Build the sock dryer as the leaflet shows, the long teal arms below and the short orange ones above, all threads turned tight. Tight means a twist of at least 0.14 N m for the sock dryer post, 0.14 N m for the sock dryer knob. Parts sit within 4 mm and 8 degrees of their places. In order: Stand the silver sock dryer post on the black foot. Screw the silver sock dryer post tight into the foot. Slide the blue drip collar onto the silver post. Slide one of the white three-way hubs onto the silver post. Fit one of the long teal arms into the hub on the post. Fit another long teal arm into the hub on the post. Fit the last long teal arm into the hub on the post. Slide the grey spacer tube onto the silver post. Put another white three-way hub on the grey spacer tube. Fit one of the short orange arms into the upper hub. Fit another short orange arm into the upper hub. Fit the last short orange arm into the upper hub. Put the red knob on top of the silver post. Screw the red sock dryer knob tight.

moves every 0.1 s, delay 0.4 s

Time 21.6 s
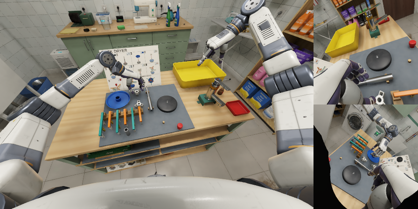C551 R568571375500600500402500481072t515488623i515606624m506544574r490540567l479539560e601553310 L477613366508597479407500462044t515482625i521424625m504424625r488423622l473421609e406580306

L500512501
R499500500
hold
hold
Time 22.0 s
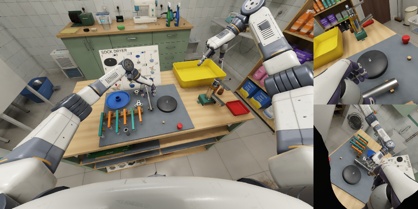C551 R568571375500600500402500481072t515488623i515606624m506544574r490540567l479539560e601553310 L487629370505596474402500481044t515482625i521424625m504424625r488423622l473421609e421582311

L500510501
L499520501
L500525501
L500521501
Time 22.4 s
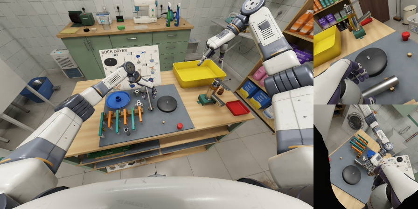C551 R568571375500600500402500481072t515488623i515606624m506544574r490540567l479539560e601553310 L488631371505597474402500480044t515482625i521424625m504424625r488423622l473421609e422583311

L500514500
hold
hold
hold
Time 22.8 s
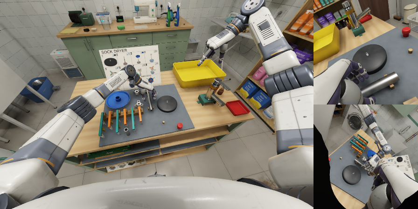C551 R568571375500600500402500481072t515488623i515606624m506544574r490540567l479539560e601553310 L488638371505597474402500480044t515482625i521424625m504424625r488423622l473421609e424586310

Lt500495500i500505500m500505500r500505500l500504500
hold
Lt500495500m500505500r500505500l500504500
Lt500495500i500505500m500505500r500505500l500504500
Lt500496500m500505500r500505500l500504500
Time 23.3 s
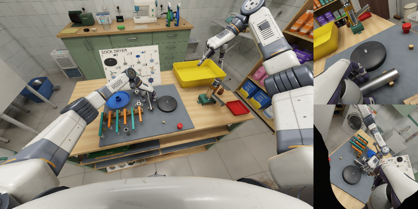C551 R568571375500600500402500481072t515488623i515606624m506544574r490540567l479539560e601553310 L488640371505597475402500480043t515482625i521424625m504424625r488423622l473421609e425587310

Lt500495500i500504500m500505500r500505500l500504500
Lt500495500i500505500m500505500r500505500l500504500
Lt500495500m500505500r500505500l500505500
Lt500495500i500505500m500501500r500505500l500505500
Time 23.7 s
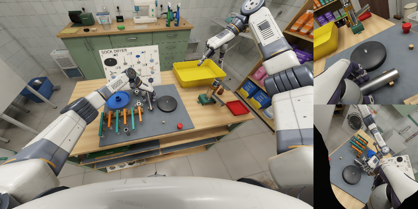C551 R568571375500600500402500481072t515488623i515606624m506544574r490540567l479539560e601553310 L488640371505597475402500480030t515476625i521431625m504431625r488431622l472426609e425587310

Lt500492498i500503499m500502499r500501499l500507500
Lt501484495i500506498m500504498r500503499
Lt502478492i500510497m500506498r500504499
L500495500r500503499
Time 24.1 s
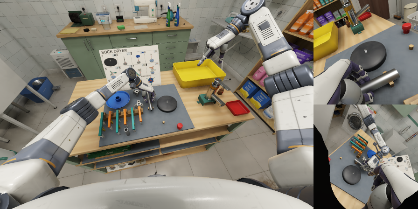C551 R568571375500600500402500481072t515488623i515606624m506544574r490540567l479539560e601553310 L488640371505597475402500480022t515472625i521435626m504436626r488436622l472432609e425587310

L500486500t502479493i499512496m500508497r501504499l500502500
L501473500501500500500t501480493r501505498
L501460500502499500500i499513496
L506459498509498502500r500503499e480485500
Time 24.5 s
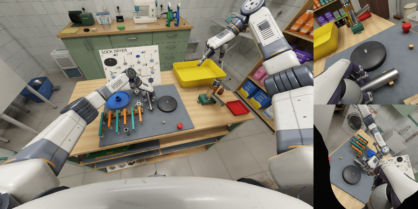C551 R568571375500600500402500481072t515488623i515606624m506544574r490540567l479539560e601553310 L488640371505597475402500480019t516470624i521435625m504435626r487436622l472438609e424587310

L515469495520496505500e472489495
L522481492529495507500e472493492
L526485491533495508500
L527484491534495509500
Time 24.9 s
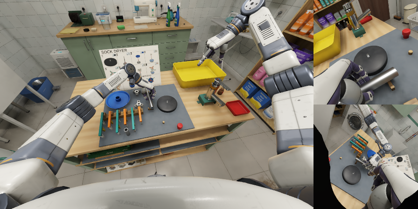C551 R568571375500600500402500481072t515488623i515606624m506544574r490540567l479539560e601553310 L488629371505597477402500479019t516470624i521435625m504436625r488437621l472440609e419582310

L528486490534495510500
L528487491534495511500
L528488492534495511500
L528489493534494512500
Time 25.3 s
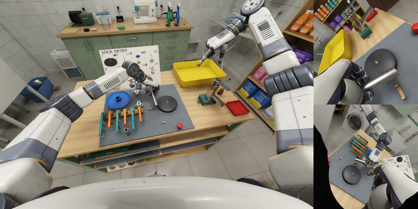C551 R568571375500600500402500481072t515488623i515606624m506544574r490540567l479539560e601553310 L496621370494598518404499473019t516470624i521435625m504436625r487437622l472440609e411580308

L527489494533494513500t499480493
L527489495533494514500
L525491495532494514500
L521498496527495513500
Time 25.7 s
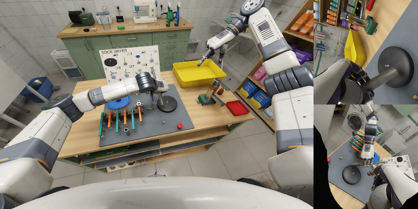C551 R568571375500600500402500481072t515488623i515606624m506544574r490540567l479539560e601553310 L507615368478577560406500465019t517470624i521435625m504436625r487437621l472440609e417583309

L514511498517497509500
L507518499509498504500t498480493
hold
L499503500501500501500
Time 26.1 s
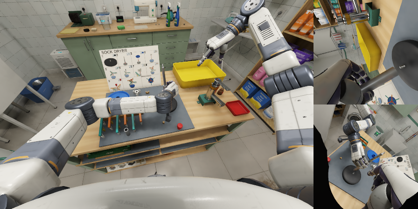C551 R568571375500600500402500481072t515488623i515606624m506544574r490540567l479539560e601553310 L517610366461538584409500458019t517470624i521435625m504436625r487437621l472440609e433588311

L499500500
hold
hold
L500500500499500500500e500496502
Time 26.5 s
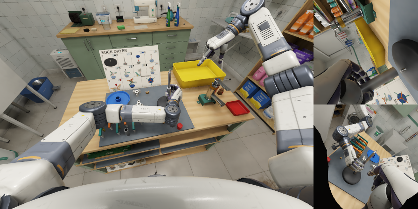C551 R568571375500600500402500481072t515488623i515606624m506544574r490540567l479539560e601553310 L520614366457526587411501455019t516470624i521435625m504436625r487437621l472440609e437591310

L500501501498500501500t497480493
L500501501498500502500
L500501500497500502500
L500501500497500502500
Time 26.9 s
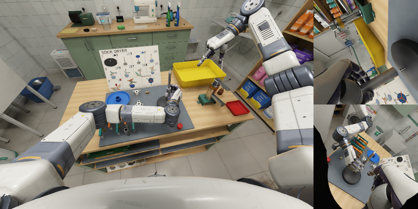C551 R568571375500600500402500481072t515488623i515606624m506544574r490540567l479539560e601553310 L519615366457526587410500456019t516470624i521435625m504436625r487437621l472440609e437591310

L500501500498500502500
L500502500
L500503500499500501500
L500504500
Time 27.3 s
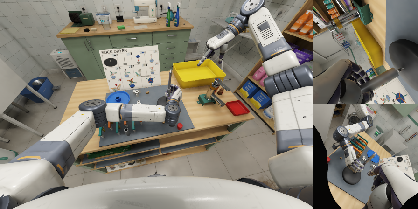C551 R568571375500600500402500481072t515488623i515606624m506544574r490540567l479539560e601553310 L519615366456528586410496456019t516470624i521435625m504436625r487437622l472440609e437590310

L500505500
L500505499
L500505499
L500505500
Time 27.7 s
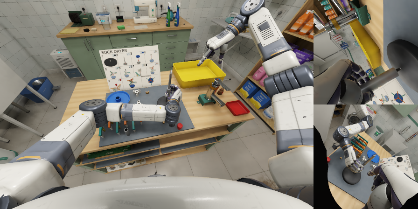C551 R568571375500600500402500481072t515488623i515606624m506544574r490540567l479539560e601553310 L519617367456528585411493456019t516470624i521435625m504436625r487437622l472440609e437590310

L500505500
L500504500
L500499500
L500499500
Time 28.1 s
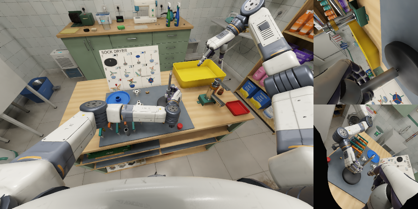C551 R568571375500600500402500481072t515488623i515606624m506544574r490540567l479539560e601553310 L519619367456528585411493456019t516470624i521435625m504436625r487437622l472440609e437591310

hold
hold
hold
Lt496480493
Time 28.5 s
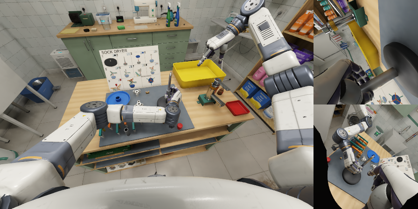C551 R568571375500600500402500481072t515488623i515606624m506544574r490540567l479539560e601553310 L519619367456529585411494456019t515470624i520435625m503436625r487437621l472440609e438591310

Rt500503501i500497501 Lt497483495i500511497m501506498
R491496499500498500500t500512501i500489501 Lt499493498i500505499m500502499r500501500
R480490497500494500500i500489501e493493505 Lt500501500i500499500m500499500r500499500l500499500
R464482494500490500500t500513500i500487500e485485509 Lt500502500i500497500m500497500r500497500l500497500
R451477493500486500500t500511500i500487500e478479510 Lt499504500i500495500m500495500r500495500l500495500
R440482491500483500500t500513500i500487500e470482514 Lt499510500i500490500m500490500r500489500l500487500
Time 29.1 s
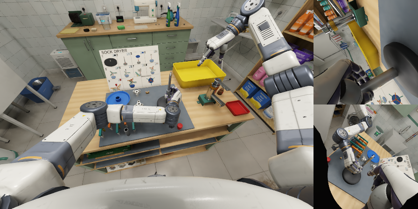C551 R567571375500600500402500480065t515492624i515601625m506544574r490540567l479539560e600553310 L519619367456528585411494456020t516470624i521435625m504436625r487437622l472440609e437591310

R434492491500481500500t500514500i500487500e463491515 Li500493500m500492500l500489500
R433509490500481500500t500512500i500488500e461503516 Lt500506500l500490500
R436522491500482500500t500510500i500488500e463509512 Lt500501500
R450535493500486500500t500509500i500496500 L500502500
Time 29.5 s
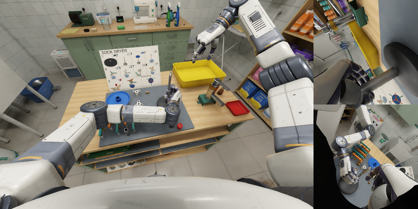C551 R549563372500600500407500462040t515508624i516583625m506544574r490540567l479539560e592546315 L519619367456528585411493456031t515475624i521429626m504430625r487431622l472433610e438591310

R465544495500490500500t500507500i500496500
R483543497500494501500t500504499i500493499r500501499l500500499
R494535499t500501500i500498500l500500499
R500520500t500508498i500492498m500500499
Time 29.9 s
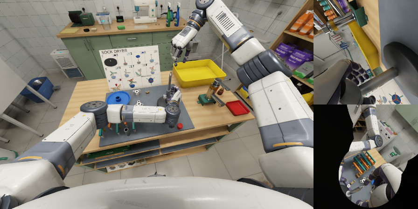C551 R524571369501600500420501441020t515522624i516570625m506544574r490540567l479539560e578549320 L519619367456528585411493456041t515481624i521425626m504426625r487425622l472424610e438591310

Rt500500501i500501500m500500501l500500501
R500501500t500506499i500494499m500500499r500500499l501500500
Rt499497501i499503501m500500501r499500500l500500501
Rt500498500i499503501
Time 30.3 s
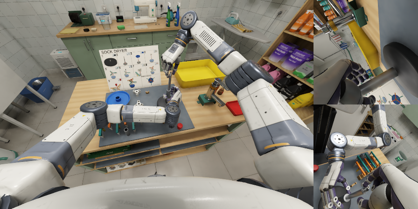C551 R519585368500600500423500436013t515527624i516566625m506544574r490540566l479539559e576557320 L519619366456528585411493456040t515481624i521425626m504425625r487425622l472424610e437591310

Rt500503501i500499501
hold
Rt500505500i500495500
Rt500506500i500495500
